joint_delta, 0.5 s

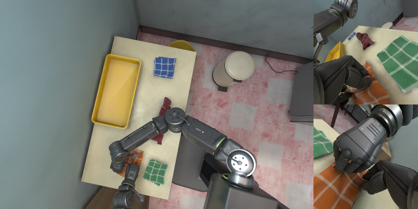R joints 58 21 -61 79 84 -70 -46, 530 2 39, -1 2 -100, -1 100 2, 0, tips 13 30 104, 18 41 105, 7 41 105, -11 38 102, -23 40 92. L joints 97 28 -121 101 113 -29 -34, 451 3 40, 0 2 -100, 0 100 2, 0, tips 11 -31 105, 18 -41 105, 4 -41 106, -10 -38 102, -23 -40 92. Torso joints 660. Base. Camera 418 -282 995, 2 -7 -100, -96 -27 0

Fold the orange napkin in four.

R518489523517518492525500t503530485i497484492m497493496r500500500l500501500 L567518497532515443525500t505468484i498517492m500510494r500500500l500499500 T498 B500500500
